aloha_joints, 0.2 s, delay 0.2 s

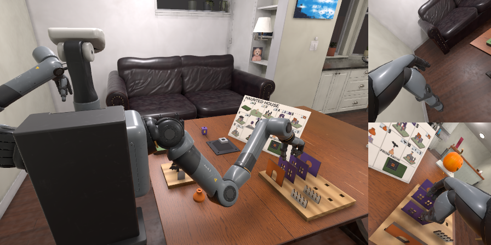R joints -23 31 72 103 19 -81 22, 82 -806 141, 1 -12 -99, 10 -99 12, 44, tips 17 16 124, 26 77 124, 6 77 125, -13 40 67. L joints 69 64 -35 116 67 -98 58, 582 168 371, 0 0 -100, -100 0 0, 96, tips 17 13 122, 29 -106 123, 6 -107 125, -18 -107 121. Torso joints 588. Base. Camera -521 -87 673, 86 -29 -42, -31 -95 1
[1.206, 1.109, -0.614, 2.017, 1.177, -1.715, 1.007, 1.00, 0.017, 0.013, 0.122, 0.029, -0.106, 0.123, 0.006, -0.107, 0.125, -0.018, -0.107, 0.121, -0.399, 0.546, 1.257, 1.790, 0.326, -1.417, 0.383, 0.46, 0.017, 0.016, 0.124, 0.026, 0.077, 0.124, 0.006, 0.077, 0.125, -0.013, 0.040, 0.067, 0.588, 0.000, 0.000, 0.000]

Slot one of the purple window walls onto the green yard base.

[1.207, 1.108, -0.614, 2.017, 1.177, -1.716, 1.007, 1.00, 0.017, 0.013, 0.122, 0.029, -0.106, 0.123, 0.006, -0.107, 0.125, -0.018, -0.107, 0.121, -0.399, 0.524, 1.255, 1.778, 0.320, -1.395, 0.381, 0.24, 0.017, 0.025, 0.124, 0.026, 0.068, 0.124, 0.006, 0.068, 0.125, -0.013, 0.041, 0.066, 0.588, 0.000, 0.000, 0.000]
